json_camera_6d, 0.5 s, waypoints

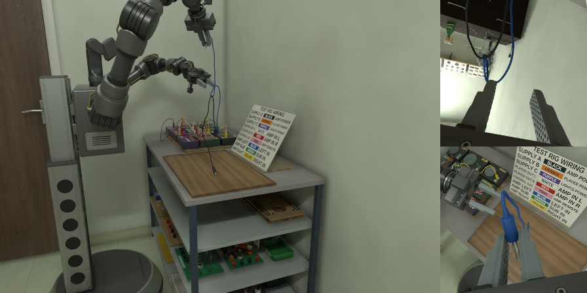R -56 -433 1316, 23 59 78, 94 9 -34, 14. L -54 -295 1521, 54 51 -67, 82 -15 55, 41. Base. Camera 501, 0 -97 -26
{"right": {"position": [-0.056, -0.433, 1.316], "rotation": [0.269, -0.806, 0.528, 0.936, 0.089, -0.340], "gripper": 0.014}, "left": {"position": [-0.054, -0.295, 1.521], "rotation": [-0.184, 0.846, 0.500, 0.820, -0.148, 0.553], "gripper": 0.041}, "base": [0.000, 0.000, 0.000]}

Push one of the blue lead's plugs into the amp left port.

{"right": {"position": [-0.056, -0.433, 1.316], "rotation": [0.268, -0.807, 0.527, 0.936, 0.089, -0.340], "gripper": 0.000}, "left": {"position": [-0.054, -0.295, 1.521], "rotation": [-0.184, 0.846, 0.500, 0.820, -0.148, 0.553], "gripper": 0.041}, "base": [0.000, 0.000, 0.000]}
